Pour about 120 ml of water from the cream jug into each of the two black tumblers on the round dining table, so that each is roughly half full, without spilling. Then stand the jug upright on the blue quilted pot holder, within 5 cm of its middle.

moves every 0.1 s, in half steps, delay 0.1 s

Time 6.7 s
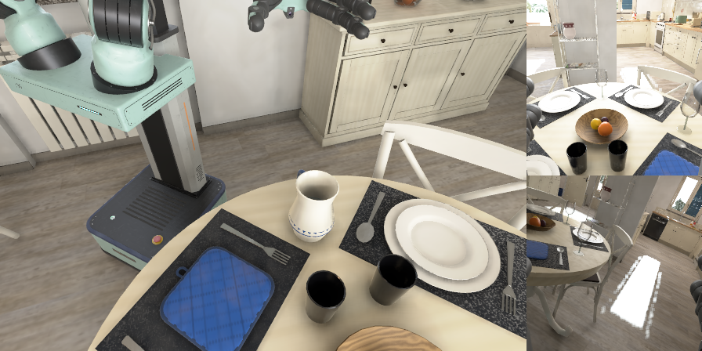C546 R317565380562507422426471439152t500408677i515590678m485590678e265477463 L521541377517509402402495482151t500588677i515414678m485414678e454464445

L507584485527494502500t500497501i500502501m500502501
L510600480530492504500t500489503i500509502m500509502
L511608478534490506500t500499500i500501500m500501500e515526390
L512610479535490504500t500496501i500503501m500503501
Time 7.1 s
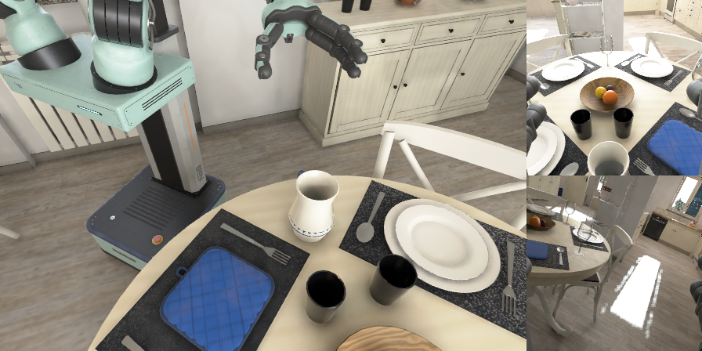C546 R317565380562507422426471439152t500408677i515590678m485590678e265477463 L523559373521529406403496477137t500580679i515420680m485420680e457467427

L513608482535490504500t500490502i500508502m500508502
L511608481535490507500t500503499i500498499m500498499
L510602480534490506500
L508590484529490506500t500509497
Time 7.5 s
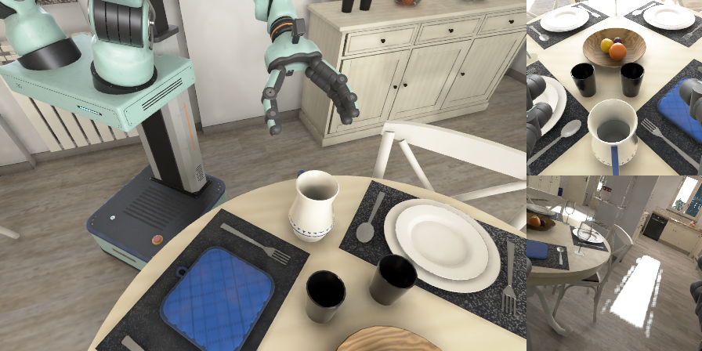C546 R317565380562507422426471439152t500408677i515590678m485590678e265477463 L525583369525551418405498470133t500578679i515422680m485422680e460475405

L505568487521492503500
L503544490515494502500t500501499
L503522495
hold
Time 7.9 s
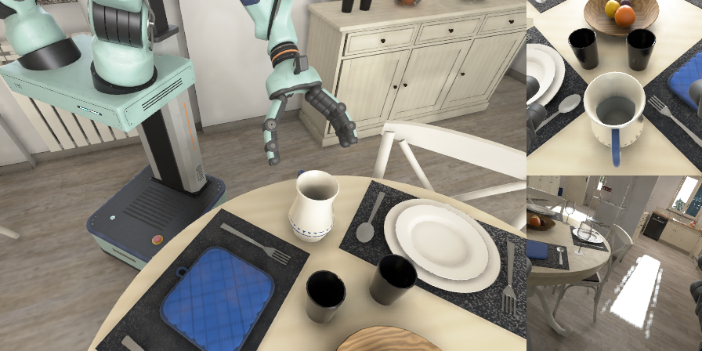C546 R317565380562507422426471439152t500408677i515590678m485590678e265477463 L527595367527562427406500466143t500584677i515418679m485418679e459483390

L500502500502500501500
hold
hold
L499508502497500498500t500497500i500501500m500501500
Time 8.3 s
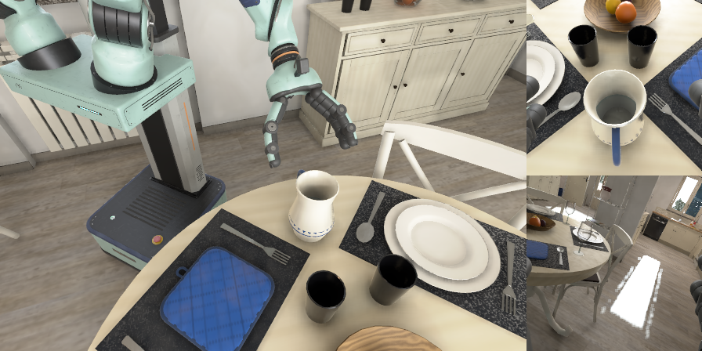C546 R317565380562507422426471439152t500408677i515590678m485590678e265477463 L527597367527564428406500465143t500584677i515418678m485418678e459484389

L500520504492500498500t500498501i500499500m500499500e525528485
L500536504489502496500t500492502i500505501m500505501e544552470
L500546507484502495500t500499500i500500499m500500499e560568471
L499554509483502494500i500500499m500499500
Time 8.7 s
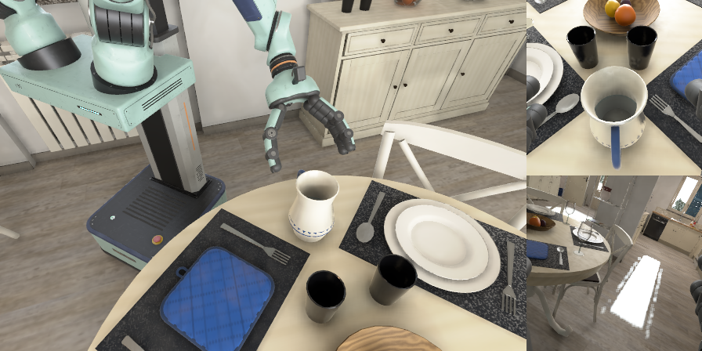C546 R317565380562507422426471439152t500408677i515590678m485590678e265477463 L527602367528559424406501466136t500579678i515420679m485420679e463490386

L499560509481502493500t500492501i500506501m500506501
L500562507479502492500t500501500i500501500m500501500
L500566507476500493500t500498501i500504501m500503501
L500574507476502493500t500505499i500498499m500498499
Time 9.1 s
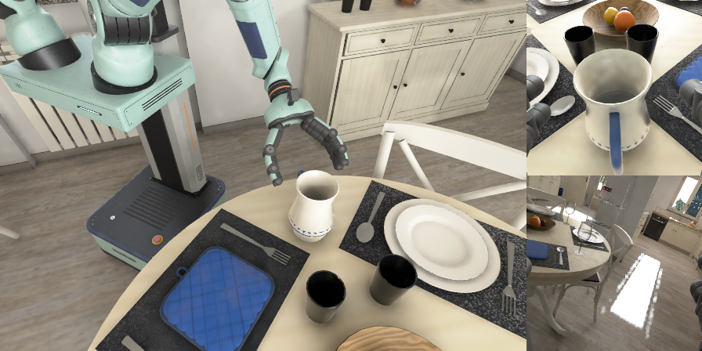C546 R317565380562507422426471439152t500408677i515590678m485590678e265477463 L527614369529546416406501467132t500577678i515423679m485423679e479507383

L500580507475502492500m500499499
L503582499475502492500
L507582488475500492500
L509566473481502493500
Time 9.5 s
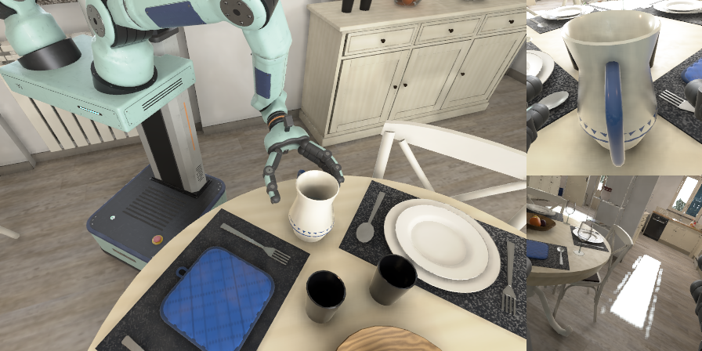C546 R317565380562507422426471439152t500408677i515590678m485590678e265477463 L527630369531528409405500468136t500580677i515421678m485421678e497531388

L511544462490502497500
L510522464
L507512474
L505506487500498500500
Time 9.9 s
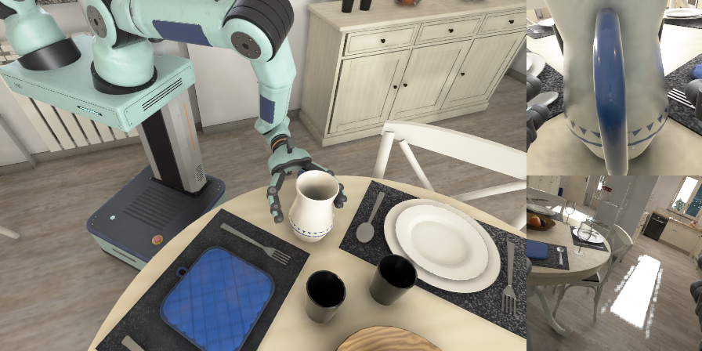C546 R317565380562507422426471439152t500408677i515590678m485590678e265477463 L529639362530521407405500469137t500580677i515421678m485421678e501545388

L502502497
hold
hold
hold
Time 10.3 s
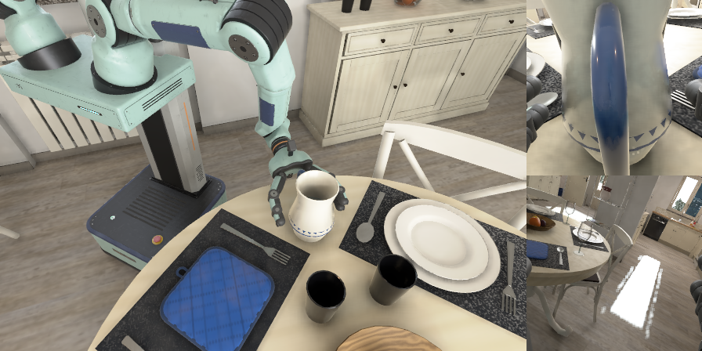C546 R317565380562507422426471439152t500408677i515590678m485590678e265477463 L530639361531521407405500468137t500580677i515421678m485421678e500545387

Lt500496499i500503500m500503500
Lt500494499i500505500m500505500
Lt500495500i500505500m500505500
Li500505500m500505500
Lt500498500i500505500m500505500
Li500506500m500505500
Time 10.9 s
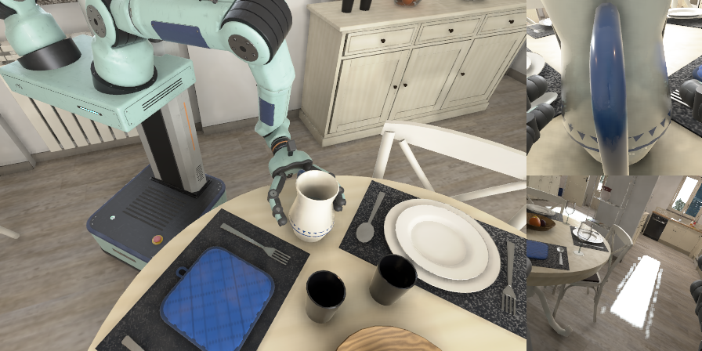C546 R317565380562507422426471439152t500408677i515590678m485590678e265477463 L530639361531521407405500468125t500575677i515427678m485428678e500545387

Lt500498500i500506500m500505500
Lt500497500i500506500m500505500
Lt500496500i500506500m500505500
Lt500496500i500506500m500505500
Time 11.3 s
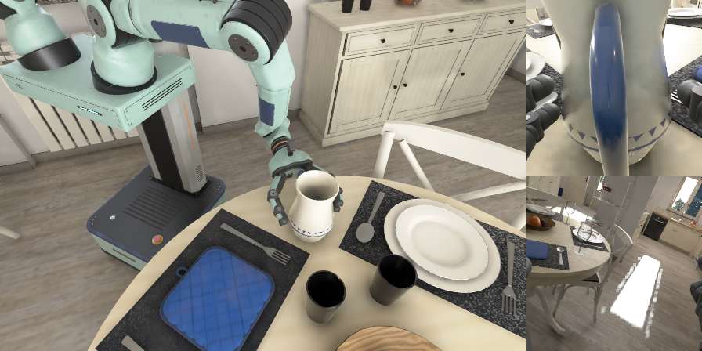C546 R317565380562507422426471439152t500408677i515590678m485590678e265477463 L530639361531521407405500468116t500572677i515434678m485433678e500545387

Lt500496500i500506500m500505500
Lt500496500i500506500m500505500
Lt500496500i500506500m500505500
Lt500496500i500506500m500505500
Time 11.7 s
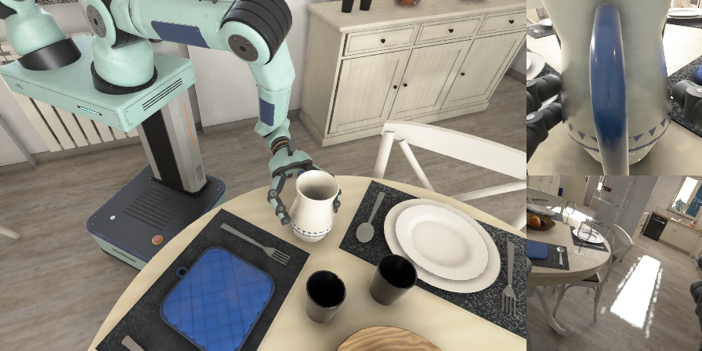C546 R317565380562507422426471439152t500408677i515590678m485590678e265477463 L530639361531521407405500468105t500567677i515441678m485439678e500545387

Lt500495500i500506500m500501500
Lt500495500i500506500
Lt500499500i500501500
Lt500493500i500506500m500507500
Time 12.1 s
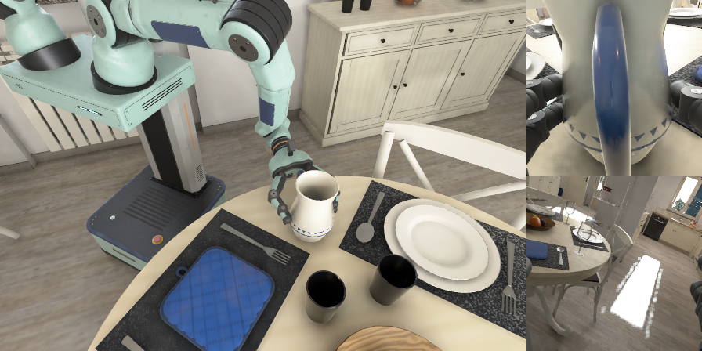C546 R317565380562507422426471439152t500408677i515590678m485590678e265477463 L530639361531521407405500468097t500563676i515446678m485440678e500545387

Lt500482500i500514500m500515500
Lt500473498i500521498m500522499
hold
Lt500472497i500523497m500523498
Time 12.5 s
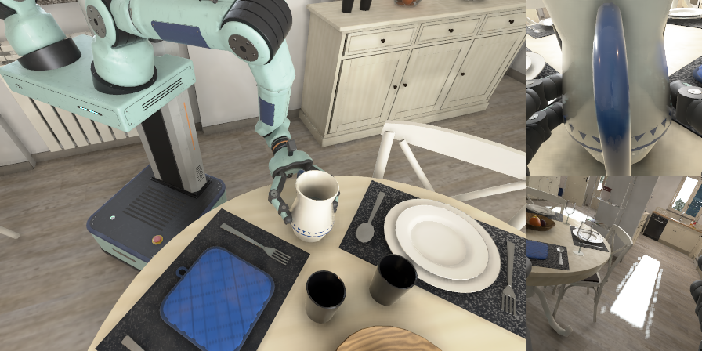C546 R317565380562507422426471439152t500408677i515590678m485590678e265477463 L530639361531521407405500468093t500561677i515448678m485442678e500545387

L498498499
L498494499
L500484500
L503470499502500501500
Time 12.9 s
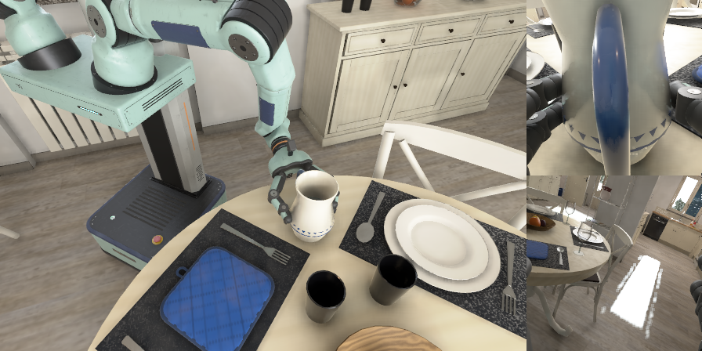C546 R317565380562507422426471439152t500408677i515590678m485590678e265477463 L530639361531521407405500468093t500560676i515448678m485442678e500545387

L505460499
L505456499506500501500e476458481
L507462497508498502500e475460483
L506474494506498501500e480470486
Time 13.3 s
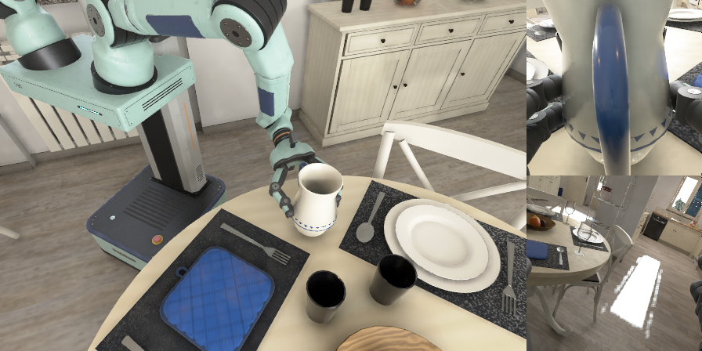C546 R317565380562507422426471439152t500408677i515590678m485590678e265477463 L531632361530524408405500469093t500560676i515448678m485443678e497538385

L504486498
hold
hold
hold
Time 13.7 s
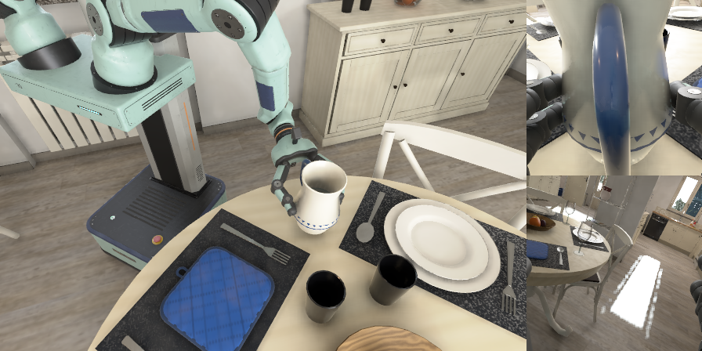C546 R317565380562507422426471439152t500408677i515590678m485590678e265477463 L532630360531527409405500468093t500560676i515448678m485443678e494534383

hold
L501494498502500501500
L505492496505500503500
L509490493510500503500
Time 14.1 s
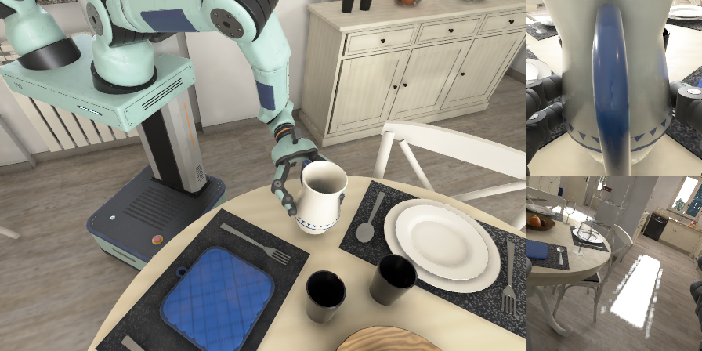C546 R317565380562507422426471439152t500408677i515590678m485590678e265477463 L532630360531527409405500468093t500560676i515448678m485443678e494534382

L514488492516498505500
L520486486521496508500
L526482480525496508500
L528484477531496511500
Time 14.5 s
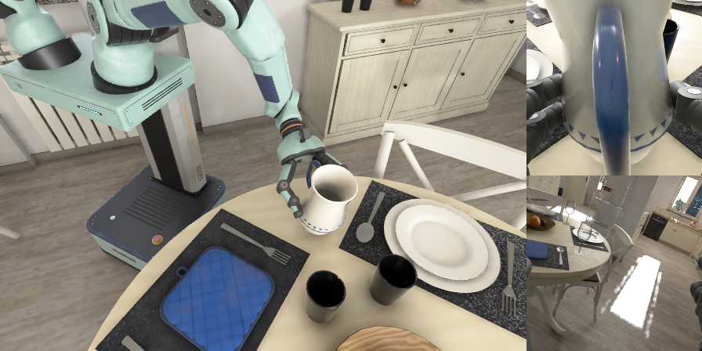C546 R317565380562507422426471439152t500408677i515590678m485590678e265477463 L535628358530538413406499467093t500560676i515448678m485443678e487527378

L531484479533494511500
L531484479535494512500
L531484479534494513500
L531486479534494513500
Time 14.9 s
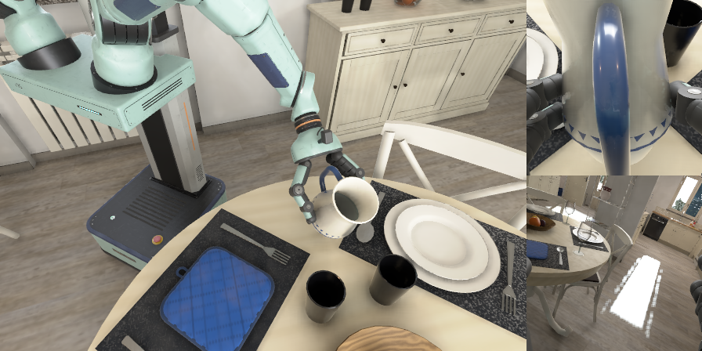C546 R317565380562507422426471439152t500408677i515590678m485590678e265477463 L542627353528562427407499464093t500560676i515448678m485443678e475517372

L532490477534494513500
L533490473534494513500
L535490469534496513500
L531490472532496512500
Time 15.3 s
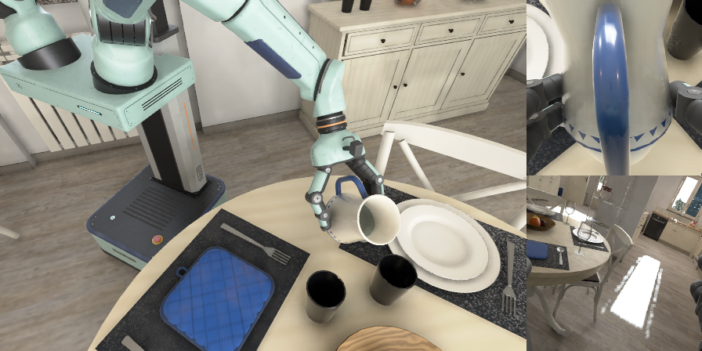C546 R317565380562507422426471439152t500408677i515590678m485590678e265477463 L549626348522581446408499460093t500560676i515448678m485443678e467513368

L524492475531496511500
L516494484529496510500
L508494491524498510500
L502488497522500511500
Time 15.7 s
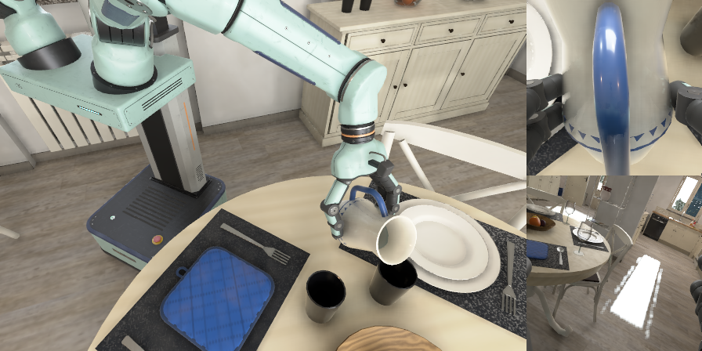C546 R317565379562507422426471439152t500408677i515590678m485590678e265477463 L554626344516593466409500458093t500560676i515448678m485443678e464518364

L500480500522500511500
L500476500522500511500
L498478499522500511500
L500484500516500508500
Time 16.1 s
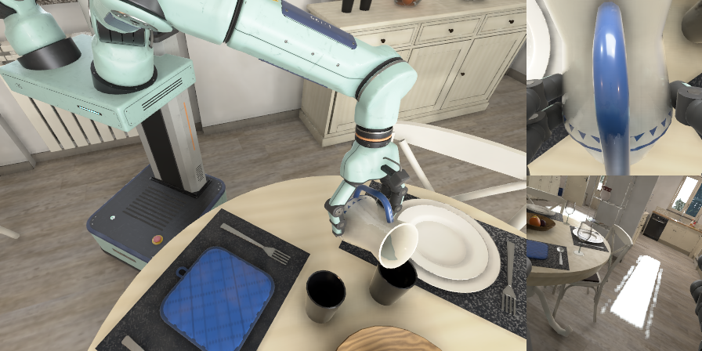C546 R317565380562507422426471439152t500408677i515590678m485590678e265477463 L554623343508598481409500458093t500560676i515448678m485443678e465523362

L500488500510500503500
hold
L499492502502500501500
L500492500502500501500
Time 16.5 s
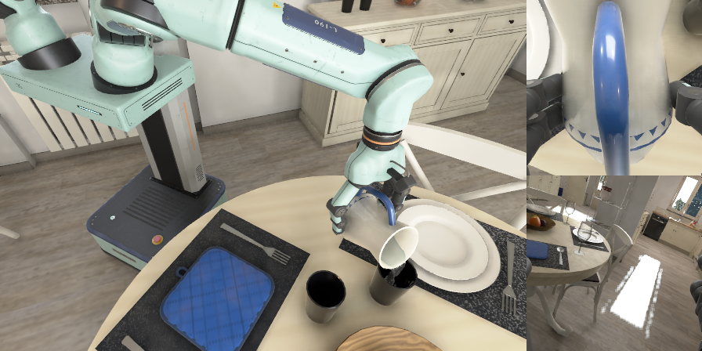C546 R317565380562507422426471439152t500408677i515590678m485590678e265477463 L554622343505599488409500458093t500560676i515448678m485443678e465526361

L500492500502500501500
L499492502502500501500
L499490502502500501500
L500492500502500501500
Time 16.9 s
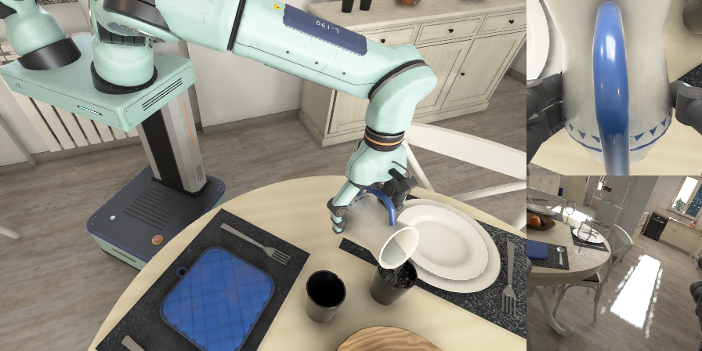C546 R317565380562507422426471439152t500408677i515590678m485590678e265477463 L554621344504599490409500458093t500560676i515448678m485443678e466526361

L500492500502500501500
L500492500502500501500
L499492502502500501500
L499492502503500502500
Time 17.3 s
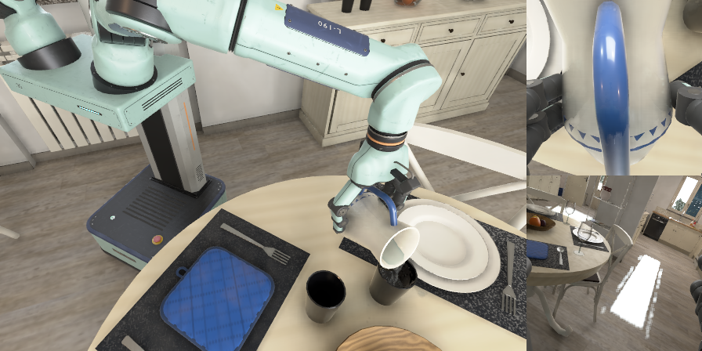C546 R317565380562507422426471439152t500408677i515590678m485590678e265477463 L554621343504600492409500458093t500560676i515448678m485443678e466527361

hold
L500492500502500501500
L497494501500500500500
L497504501488500493500e491492495
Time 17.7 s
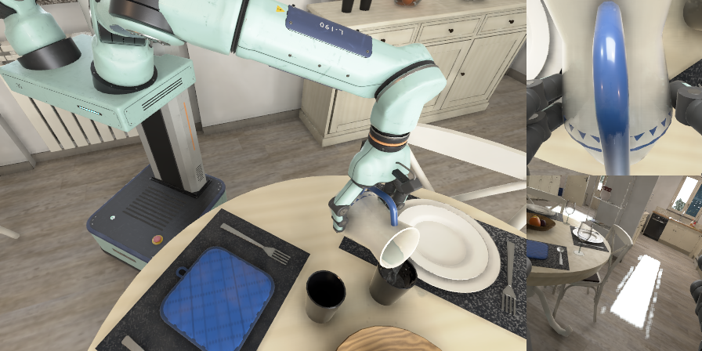C546 R317565380562507422426471439152t500408677i515590678m485590678e265477463 L554620344502600494409500458093t500560676i515448678m485443678e467528361

L499514502475500487500
L498518503469500486500
L497516505469500486500
L498512503475500487500
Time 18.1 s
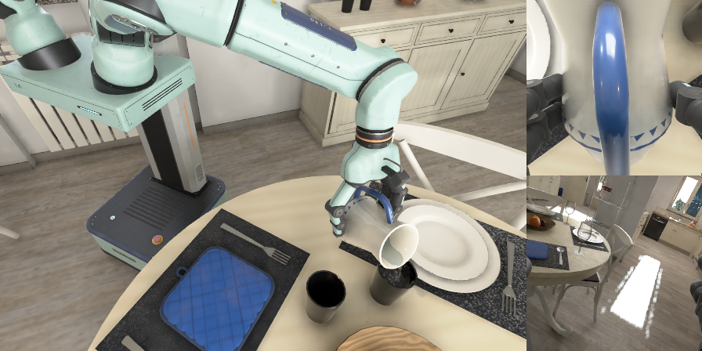C546 R317565379562507422426471439152t500408677i515590678m485590678e265477463 L554624343509597480409500458093t500560676i515448678m485443678e465524361

L498506503482500491500
L499500502
hold
hold
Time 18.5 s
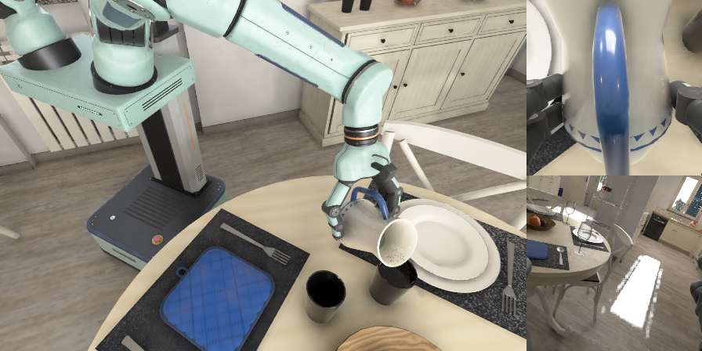C546 R317565380562507422426471439152t500408677i515590678m485590678e265477463 L554626343515593467409500458093t500560676i515448678m485443678e465520363

hold
hold
hold
hold
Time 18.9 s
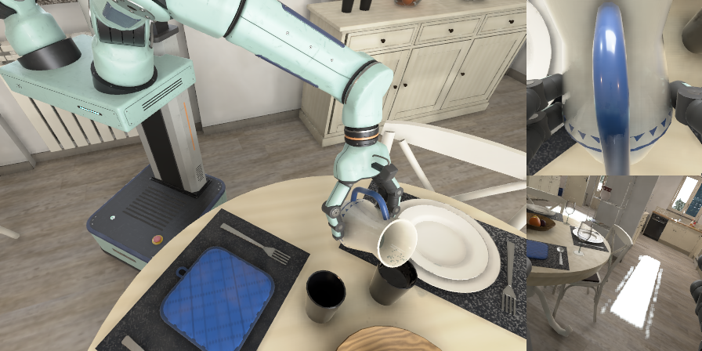C546 R317565380562507422426471439152t500408677i515590678m485590678e265477463 L554626343515593467409500458093t500560676i515448678m485443678e465520363

hold
hold
hold
hold
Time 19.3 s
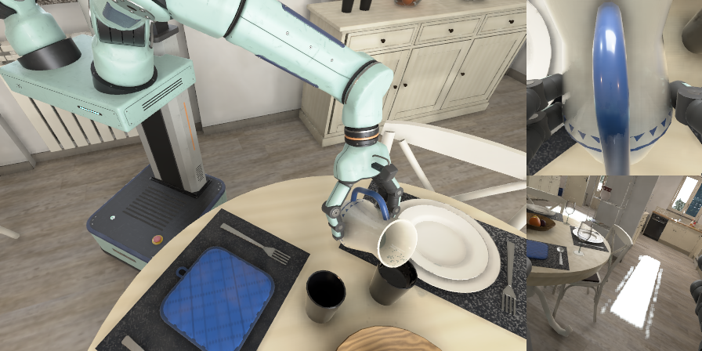C546 R317565380562507422426471439152t500408677i515590678m485590678e265477463 L554626343515593467409500458093t500560676i515448678m485443678e465520363

hold
hold
hold
hold
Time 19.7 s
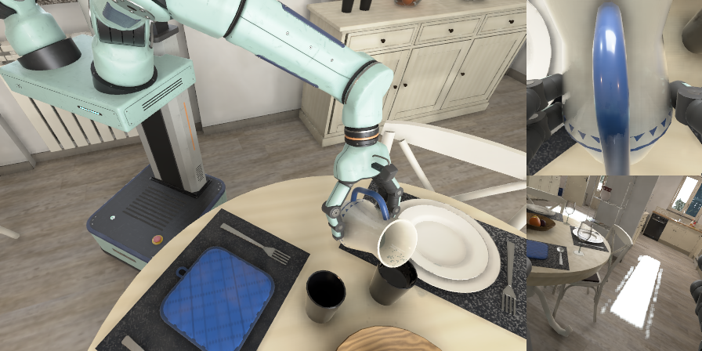C546 R317565380562507422426471439152t500408677i515590678m485590678e265477463 L554626343515593467409500458093t500560676i515448678m485443678e465520363

hold
hold
hold
hold
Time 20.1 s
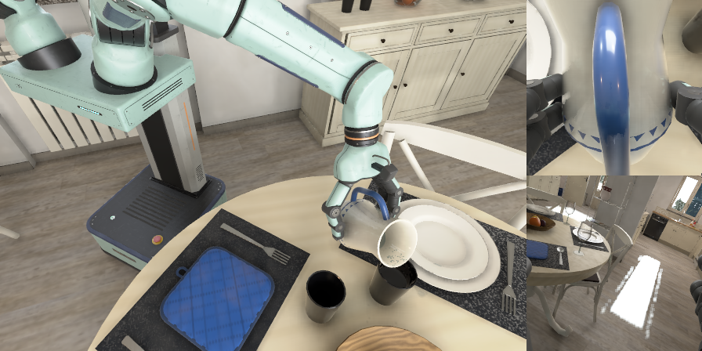C546 R317565380562507422426471439152t500408677i515590678m485590678e265477463 L554626343515593467409500458093t500560676i515448678m485443678e465520363

hold
hold
hold
hold
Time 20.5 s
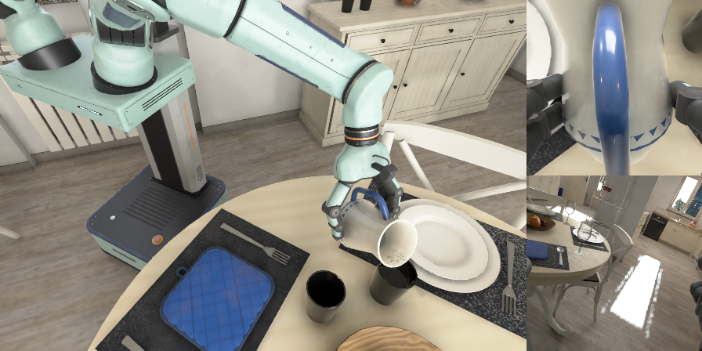C546 R317565380562507422426471439152t500408677i515590678m485590678e265477463 L554626343515593467409500458093t500560676i515448678m485443678e465520363

hold
hold
hold
hold
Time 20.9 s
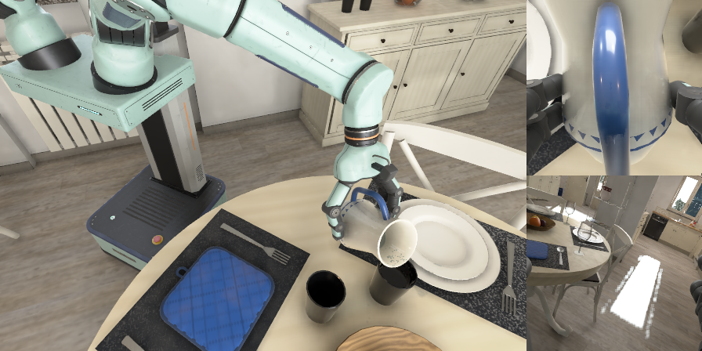C546 R317565380562507422426471439152t500408677i515590678m485590678e265477463 L554626343515593467409500458093t500560676i515448678m485443678e465520363

hold
hold
hold
hold
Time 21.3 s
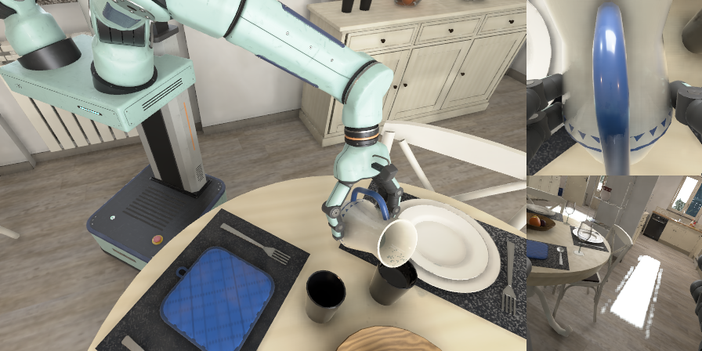C546 R317565380562507422426471439152t500408677i515590678m485590678e265477463 L554626343515593467409500458093t500560676i515448678m485443678e465520363

hold
hold
hold
hold
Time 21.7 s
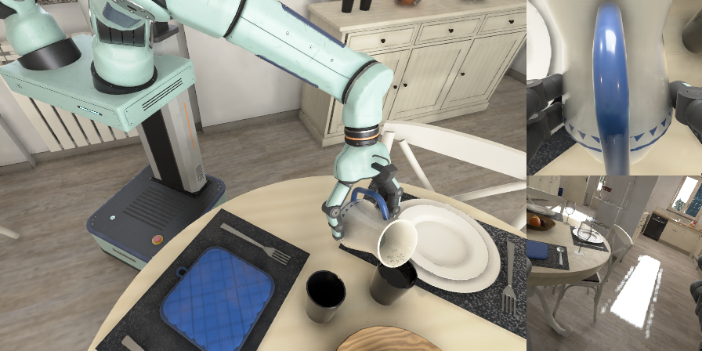C546 R317565380562507422426471439152t500408677i515590678m485590678e265477463 L554626343515593467409500458093t500560676i515448678m485443678e465520363

hold
hold
hold
hold
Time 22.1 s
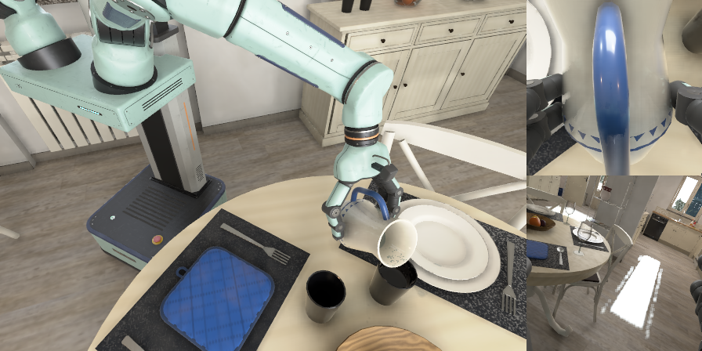C546 R317565380562507422426471439152t500408677i515590678m485590678e265477463 L554626343515593467409500458093t500560676i515448678m485443678e465520363

hold
hold
hold
hold
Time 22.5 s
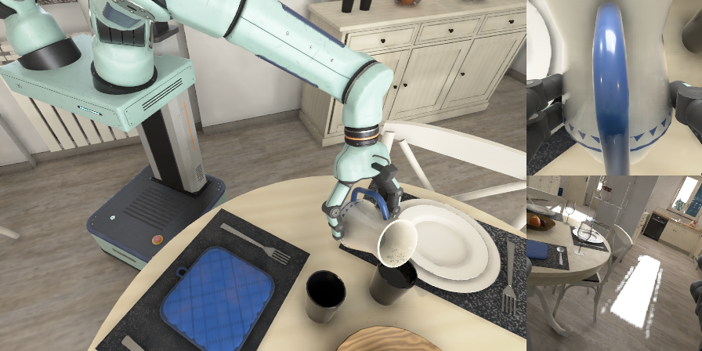C546 R317565380562507422426471439152t500408677i515590678m485590678e265477463 L554626343515593467409500458093t500560676i515448678m485443678e465520363

hold
hold
hold
hold
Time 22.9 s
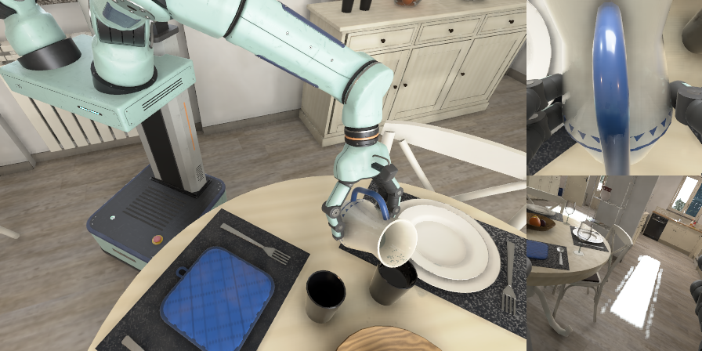C546 R317565380562507422426471439152t500408677i515590678m485590678e265477463 L554626343515593467409500458093t500560676i515448678m485443678e465520363

hold
hold
hold
hold
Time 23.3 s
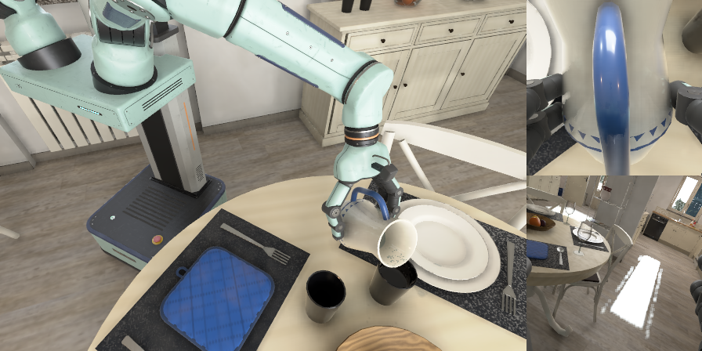C546 R317565380562507422426471439152t500408677i515590678m485590678e265477463 L554626343515593467409500458093t500560676i515448678m485443678e465520363

hold
hold
hold
hold
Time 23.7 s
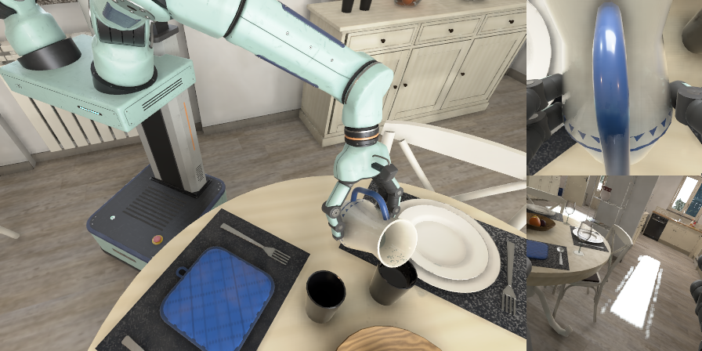C546 R317565380562507422426471439152t500408677i515590678m485590678e265477463 L554626343515593467409500458093t500560676i515448678m485443678e465520363

hold
hold
hold
hold
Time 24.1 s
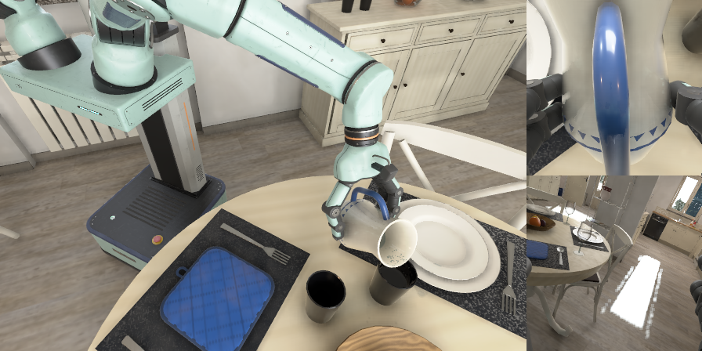C546 R317565380562507422426471439152t500408677i515590678m485590678e265477463 L554626343515593467409500458093t500560676i515448678m485443678e465520363

hold
hold
hold
hold
